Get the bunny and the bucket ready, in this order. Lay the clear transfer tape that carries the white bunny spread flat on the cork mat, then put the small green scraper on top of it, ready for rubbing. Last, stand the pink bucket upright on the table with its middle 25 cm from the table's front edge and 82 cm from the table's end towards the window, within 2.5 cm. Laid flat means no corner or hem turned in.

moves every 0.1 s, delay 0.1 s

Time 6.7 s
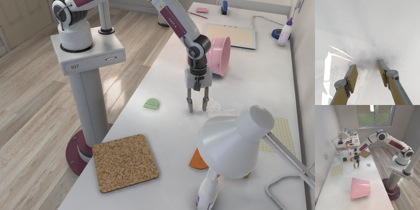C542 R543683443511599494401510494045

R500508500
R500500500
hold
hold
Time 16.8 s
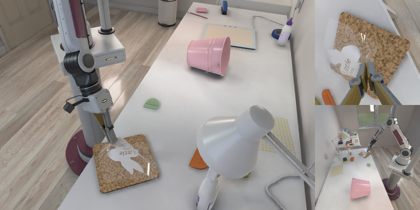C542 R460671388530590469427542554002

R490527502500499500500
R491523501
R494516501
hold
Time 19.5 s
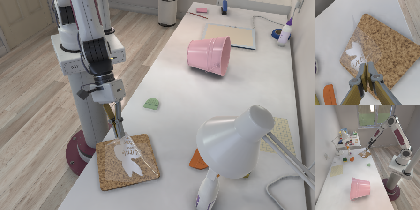C542 R468662388522588457419541541001

hold
hold
hold
R505502493
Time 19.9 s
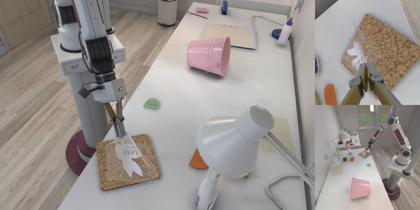C542 R469661388522587457418541541001

R509505487
R509510481501500499500
R505514480502500499500
R497517482502501498500
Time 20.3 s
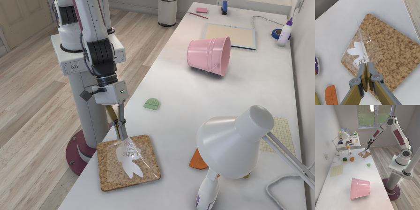C542 R471662385522588457418541541001

R490520487503501497500
R484522493504501496500
R481523498506501495500
R481523501507501495500
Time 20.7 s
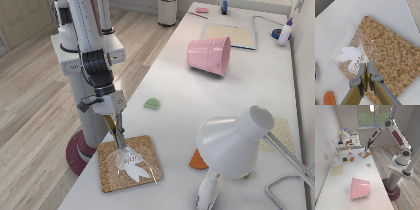C542 R469668380524588460420541543001

R481522503508501495500
R484518504507501495500
R486516504507502495500
R489513504506502495500
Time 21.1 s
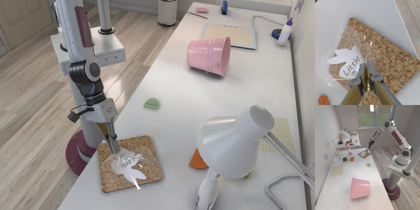C542 R463675381528590467422542547002

R490511504506501495500
R491510504506501496500
R492509504505501496500
R494506503504501497500
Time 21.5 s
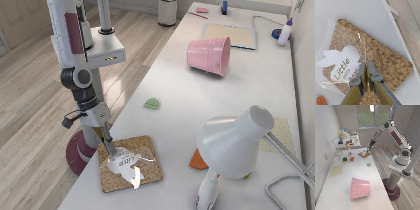C542 R460678382532590472425542551001

hold
hold
hold
hold
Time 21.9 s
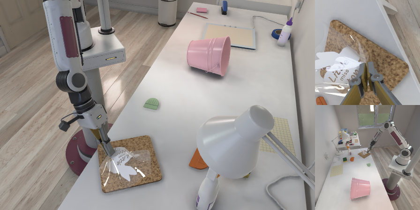C542 R458680382534590475427543553001

R501491500
R503482500500501500500
R504472499500502501500
R506467499500503501500
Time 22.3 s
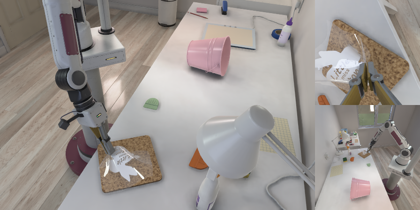C542 R458677382534590475427543554001

R510462498499503501500
R513458497499504501500
R518454495499505501500
R522452494499506501500
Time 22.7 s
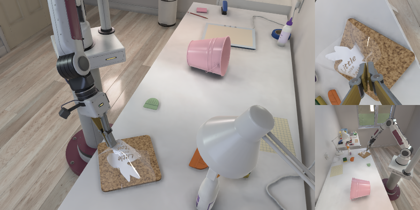C542 R461665382532591473429542556001

R527452492499507501500
R530454490499507501500
R534457488499507501500
R537460487498507501500
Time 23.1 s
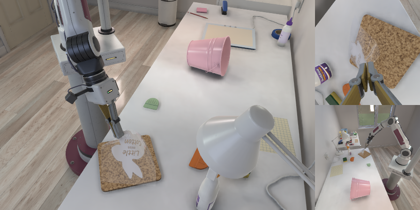C542 R470651380529591470432542560001

R539463487498507501500
R540466486498507501500
R539469486499506500500
R538472485499506500500
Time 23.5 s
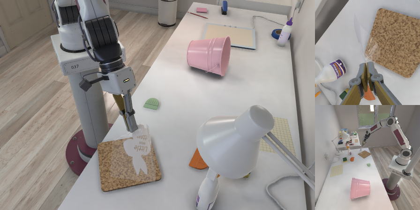C542 R482639375526591466436542564001

R538475486499505500500
R538477486499504500500
R533480487499503500500
R528483489499502500500
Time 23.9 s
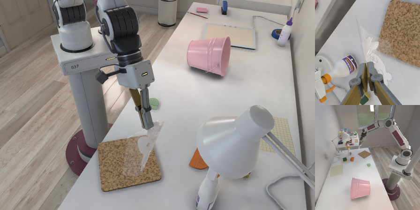C542 R493631371523591465439542567001

R518489493
hold
hold
hold
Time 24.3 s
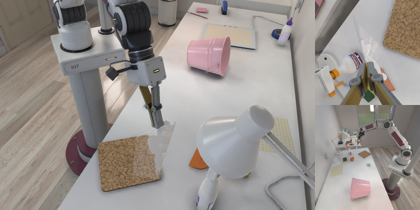C542 R499628369523590464440542568001

hold
hold
R500500500
hold
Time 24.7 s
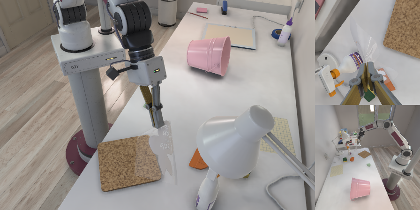C542 R499628369523590464440542568001

R500500500500501500500
hold
hold
hold
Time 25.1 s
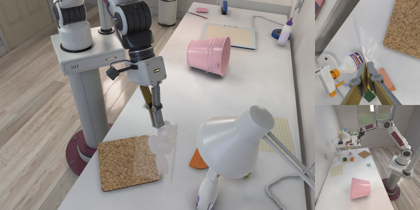C542 R499628369523590464440542568001

hold
hold
hold
hold
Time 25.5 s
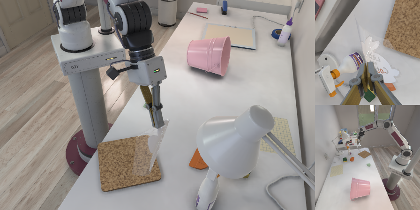C542 R499628369523590464441542568001

hold
hold
hold
hold
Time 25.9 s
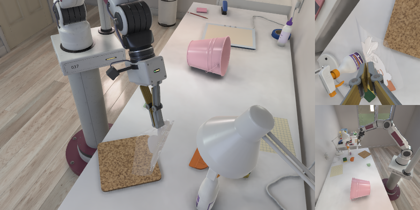C542 R499628369523590464441542568001

hold
hold
hold
hold
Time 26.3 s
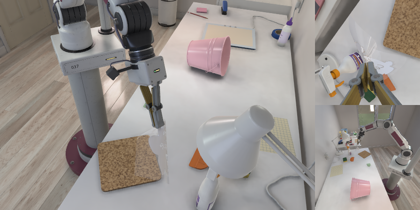C542 R499628369523590464441542568001

hold
hold
hold
hold
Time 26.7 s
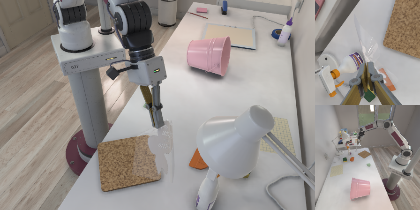C542 R499628369523590464441542568001

hold
hold
hold
hold
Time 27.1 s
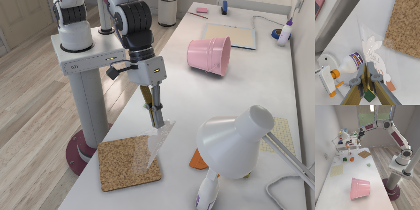C542 R499628369523590464441542568001

hold
hold
hold
hold
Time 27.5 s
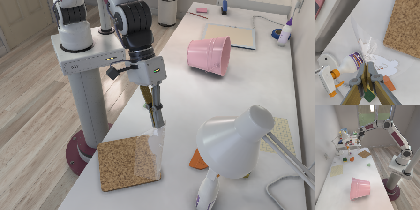C542 R499628369523590464441542568001

hold
hold
hold
hold
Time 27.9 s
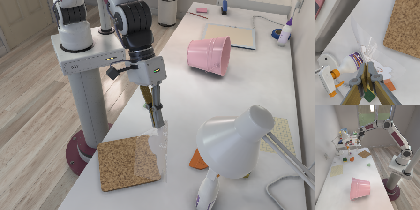C542 R499628369523590464441542568001

hold
hold
hold
hold
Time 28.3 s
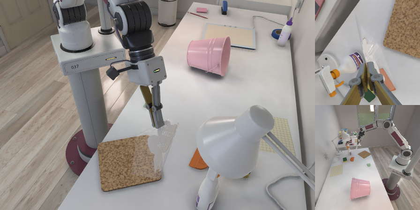C542 R499628369523590464441542568001

hold
hold
hold
hold
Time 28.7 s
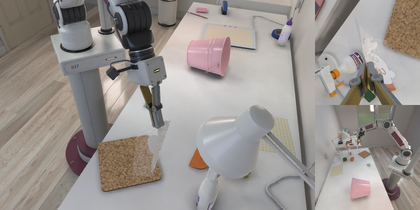C542 R499628369523590464441542568001

hold
hold
hold
hold
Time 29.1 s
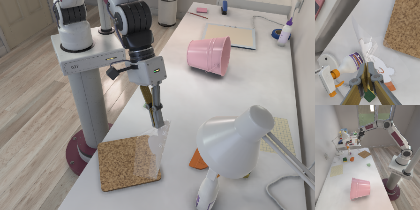C542 R499628369523590464441542568001

hold
hold
hold
hold
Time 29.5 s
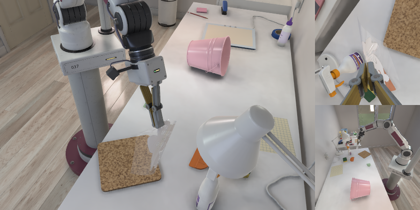C542 R499628369523590464441542568001

hold
hold
hold
hold
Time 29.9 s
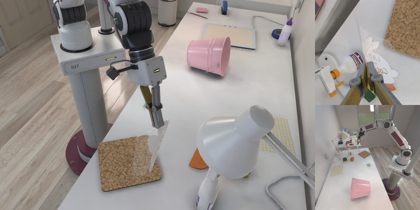C542 R499628369523590464441542568001

hold
hold
hold
hold
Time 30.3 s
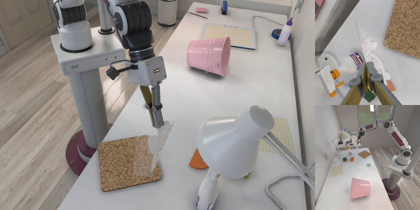C542 R499628369523590464441542568001

hold
hold
hold
hold
